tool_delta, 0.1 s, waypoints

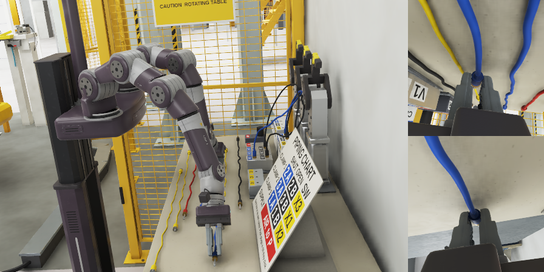R -27 674 1032, -3 76 -65, 100 0 -6, 13. L 6 671 1688, 24 76 60, -93 1 36, 14. Base. Camera 702, -3 31 95, 100 8 0

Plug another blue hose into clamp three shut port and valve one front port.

R485503466499510510487 L473498478498511487487 B500500500
